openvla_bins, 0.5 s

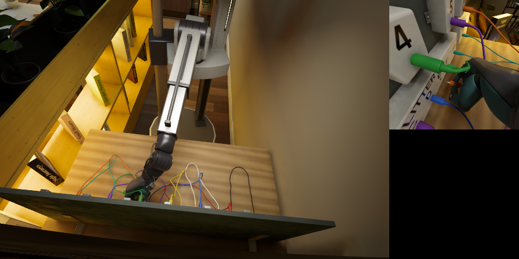R -234 306 802, 2 93 38, -99 -3 12, 0, tips 14 37 106, 19 57 103, 7 32 68, -8 28 62, -17 31 54. Base. Camera 899, 9 -58 -81

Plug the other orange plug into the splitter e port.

128 126 129 128 128 128 1 128 128 128 128 128 128 128 129 129 128 128 128 128 128 129 128 128 128
